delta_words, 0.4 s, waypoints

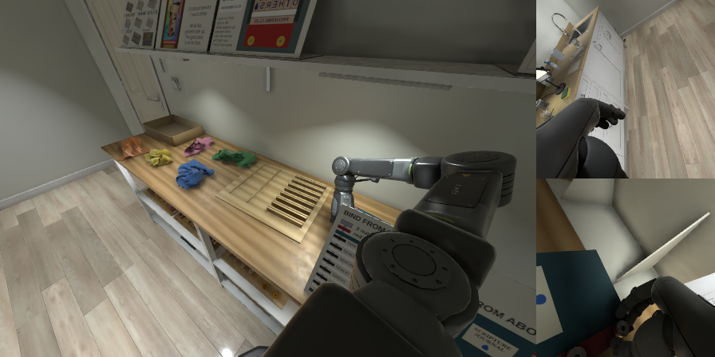R 271 552 407, -1 100 1, -13 0 -99, 22, tips 15 29 124, 24 66 125, 6 66 125, -10 41 65, -22 39 58. L -474 276 -138, 0 100 0, 96 0 -29, 96, tips 15 12 123, 21 -106 124, 4 -106 125, -13 -107 122, -28 -104 102. Base. Head -43 39. Camera 619, 0 62 78, 100 0 0

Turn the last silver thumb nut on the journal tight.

R left 1 ccw 9 tipright 1 close 11t500505500i499493500m500497500r500500500l500500502 L right 0 B500500500 E501500
